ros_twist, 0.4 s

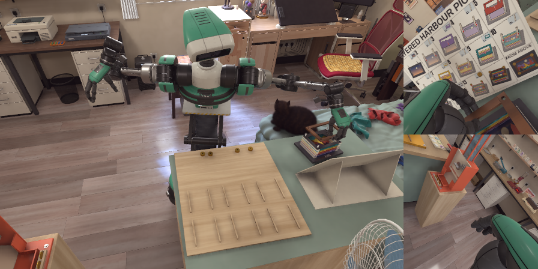R 327 -449 309, 0 0 -100, 76 -65 0, 96, tips 15 -12 123, 21 106 124, 4 106 125, -13 107 122, -28 104 102. L 328 618 135, 1 0 -100, -91 -42 0, 10, tips 15 -34 124, 23 -59 125, 7 -59 125, -10 -42 56, -22 -42 51. Base. Camera 1264 68 925, -75 -6 -66, -8 100 0

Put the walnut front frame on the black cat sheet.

right_twist: {linear: {x: 0.000, y: 0.000, z: 0.000}, angular: {x: 0.00, y: 0.00, z: 0.00}}
right_gripper: {position: 0.096}
right_thumb: {thumb_x: 0.000, thumb_y: 0.000, thumb_z: 0.000}
right_index: {index_x: 0.000, index_y: 0.000, index_z: 0.000}
right_middle: {middle_x: 0.000, middle_y: 0.000, middle_z: 0.000}
right_ring: {ring_x: 0.000, ring_y: 0.000, ring_z: 0.000}
right_little: {little_x: 0.000, little_y: 0.000, little_z: 0.000}
left_twist: {linear: {x: -0.002, y: 0.006, z: -0.026}, angular: {x: 0.00, y: 0.00, z: 0.00}}
left_gripper: {position: 0.000}
left_thumb: {thumb_x: 0.000, thumb_y: 0.000, thumb_z: 0.000}
left_index: {index_x: 0.000, index_y: 0.000, index_z: 0.000}
left_middle: {middle_x: 0.000, middle_y: 0.000, middle_z: 0.000}
left_ring: {ring_x: 0.000, ring_y: 0.000, ring_z: 0.000}
left_little: {little_x: 0.000, little_y: 0.000, little_z: 0.000}
cmd_vel: {linear: {x: 0.000, y: 0.000}, angular: {z: 0.000}}
